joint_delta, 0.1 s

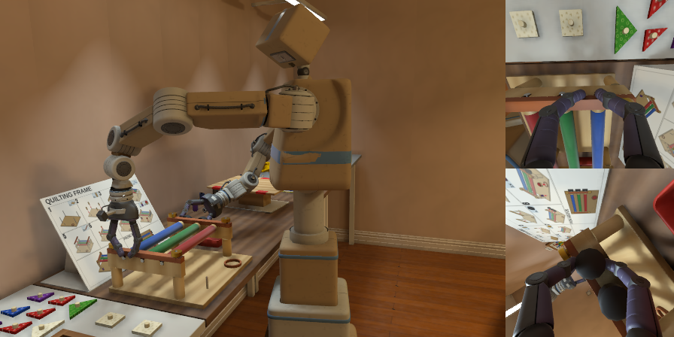R joints 47 33 -106 94 27 -10 -96, 427 -25 111, 59 75 -30, -57 12 -82, 35, tips 0 -25 145, 0 26 145. L joints 96 24 -124 63 -63 17 -59, 485 315 130, 0 1 -100, 98 -20 0, 14, tips 0 16 146, 0 -14 146. Torso joints 586. Base. Camera -52 1306 548, 17 -97 -18, -98 -17 -3

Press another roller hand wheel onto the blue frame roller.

R500484504487496501505485t500543474i500443459 L499495503502501504501501t500500500i500498501 B500500500
